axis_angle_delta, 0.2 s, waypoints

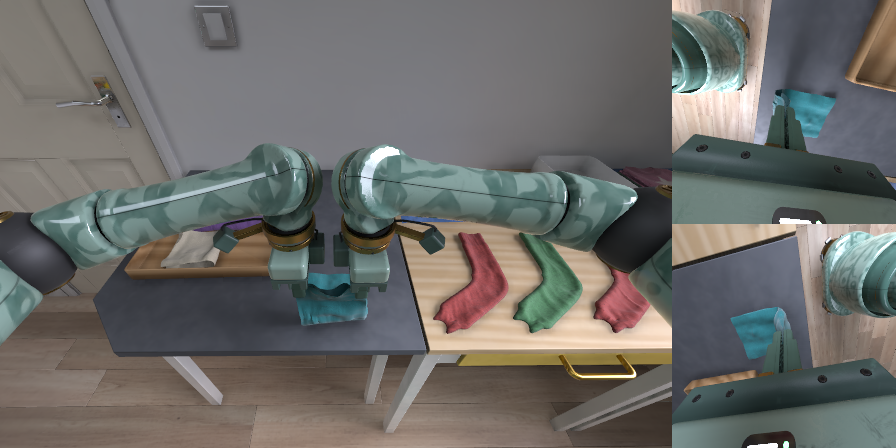R 452 -42 124, 1 0 -100, -100 -2 -1, 2. L 456 61 120, -1 0 -100, 100 0 -1, 2. Base. Head 0 42. Camera 192 0 502, 74 0 -67, 0 -100 0

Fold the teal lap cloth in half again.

right position: 1.6 -0.1 -0.9; rotation: 0.00 0.99 -0.12 4.2; gripper: 0.0
left position: 1.7 0.0 -0.8; rotation: 0.00 1.00 0.00 4.3; gripper: 0.0
base: 0.0 0.0 0.0
